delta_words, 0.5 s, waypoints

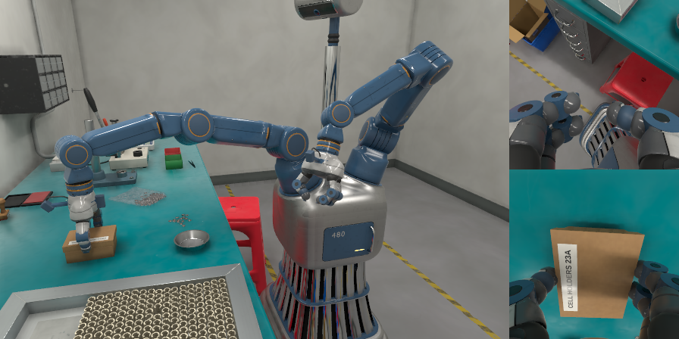R -427 432 779, 0 100 1, -28 -1 96, 80, tips 0 -51 116, 15 51 117, -16 51 117. L 148 348 802, -29 88 -37, -80 0 61, 25, tips 0 25 108, 15 -23 109, -16 -23 109. Camera 486, 0 32 95, 100 1 0

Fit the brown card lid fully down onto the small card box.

R down 10 close 15t500509500i500492500m500491500 L right 0 close 1t500500500i500500500m500501500
